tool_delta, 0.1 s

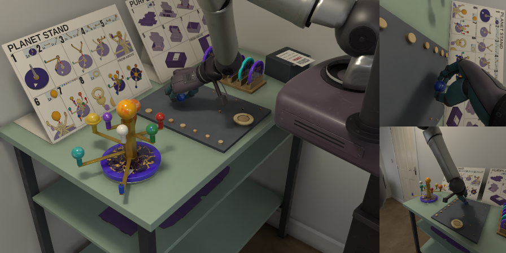R -25 720 1237, -12 77 63, -98 0 -19, 26, tips 15 25 125, 24 66 126, 6 66 125, -10 41 62, -21 40 57. Base. Camera 764, 0 56 83, 100 0 0

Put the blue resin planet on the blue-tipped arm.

R503499500502483501485t500504499i500497499m500499499r500500500l500500500 B500500500
